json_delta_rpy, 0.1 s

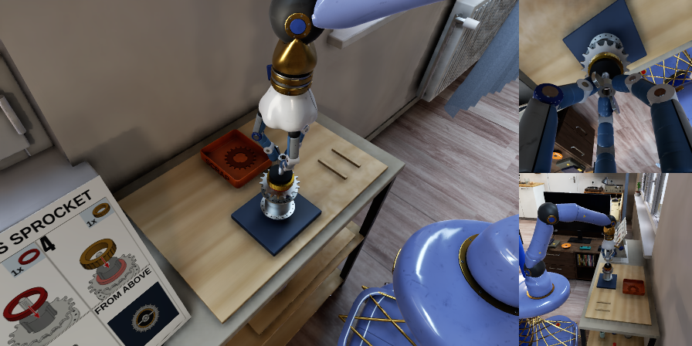R 487 81 195, 0 1 -100, -97 -25 0, 14, tips 0 -14 146, 14 9 147, -13 8 146. Camera 311 477 635, 32 -58 -75, -86 -51 2

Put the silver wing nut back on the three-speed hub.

{"arm": {"position": {"x": 0.1, "y": 0.5, "z": -2.2}, "grip": 0.00}}
